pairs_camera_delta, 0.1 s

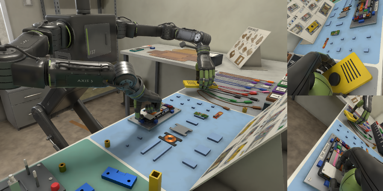R 9 79 737, 3 90 44, 67 -34 66, 13, tips 17 27 107, 18 66 107, 6 44 69, -10 41 61, -21 40 55. L 274 -61 984, -4 92 40, -2 -40 92, 68, tips 15 -8 124, 22 -90 125, 4 -90 126, -12 -91 122, -27 -85 109. Base. Camera 388, 1 -92 -40

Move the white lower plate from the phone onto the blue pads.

R: position x=+0 y=-3 z=-1 grip=-13 thumb thumb_x=+1 thumb_y=+6 thumb_z=-2 index index_x=+1 index_y=-8 index_z=-2 middle middle_x=+0 middle_y=+0 middle_z=+0 ring ring_x=+0 ring_y=+0 ring_z=-1 little little_x=+0 little_y=+0 little_z=+0 | L: position x=+0 y=+0 z=+0 grip=-15 thumb thumb_x=+6 thumb_y=-61 thumb_z=-25 index index_x=-1 index_y=+39 index_z=-7 middle middle_x=+0 middle_y=+21 middle_z=-4 ring ring_x=+1 ring_y=+10 ring_z=+0 little little_x=+0 little_y=+0 little_z=+0 | base forward=+0 left=+0 turn_left=+0.0
